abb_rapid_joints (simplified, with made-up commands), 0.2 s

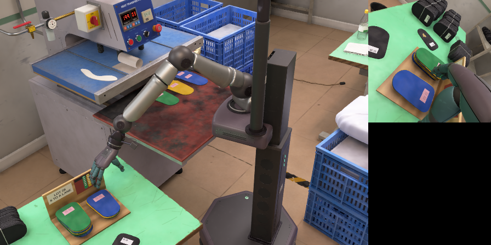R joints -52 54 0 75 39 19 -55, 425 549 147, 1 -1 -100, 30 96 -1, 96, tips 15 -18 121, 21 111 121, 4 112 123, -13 113 119, -28 109 99. Torso joints 722. Base. Camera -477 1481 1296, 41 -71 -58, -88 -47 -5
MoveAbsJ [-51.8,54.5,-0.1,75.4,39.4,19.2,-55.2], v10, fine, tool0;
g_MoveTo 96.0;
Set_thumb [15.2,-17.8,120.5];
Set_index [20.9,111.4,121.5];
Set_middle [3.9,112.2,122.5];
Set_ring [-13.0,112.6,118.8];
Set_little [-28.2,109.2,99.0];
Set_torso [722.3];
Set_base [0.0,0.0,0.0];

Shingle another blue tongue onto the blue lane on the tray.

MoveAbsJ [-49.8,59.3,3.3,74.1,40.1,14.9,-57.4], v200, fine, tool0;
Set_thumb [15.3,-17.7,120.6];
Set_index [20.9,111.4,121.4];
Set_middle [3.9,112.4,122.5];
Set_ring [-13.0,112.8,118.7];
Set_little [-28.3,109.3,98.9];
Set_base [0.1,0.0,0.0];
